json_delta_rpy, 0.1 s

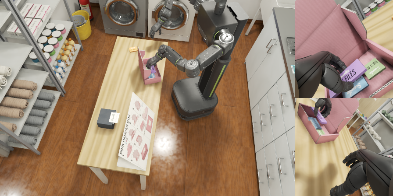R 419 -232 133, 0 0 -100, 94 34 0, 66, tips 13 0 104, 18 78 105, 4 78 105, -10 79 102, -23 80 90. L 539 46 91, 0 0 -100, -100 2 0, 30, tips 13 -17 105, 18 -60 105, 4 -60 104, -10 -60 102, -24 -58 92. Base. Camera 879 1112 1448, -14 -50 -86, -96 27 1

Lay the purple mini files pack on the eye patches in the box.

{"left": {"grip": 0.19}}
